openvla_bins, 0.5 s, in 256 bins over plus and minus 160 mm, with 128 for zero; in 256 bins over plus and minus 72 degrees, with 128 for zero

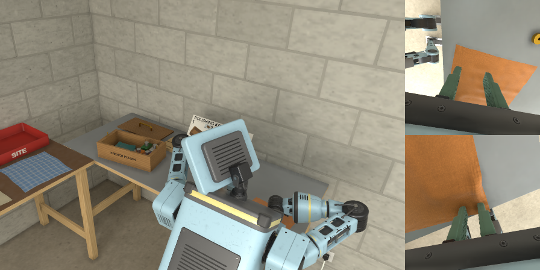R 306 488 1491, -5 87 48, 70 37 -61, 20. L 173 320 1583, 5 87 49, 63 -41 66, 40. Base. Camera 1137, 6 -88 -48

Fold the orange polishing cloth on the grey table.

130 98 112 128 128 128 66 128 128 128 128 128 128 93 128 128 128
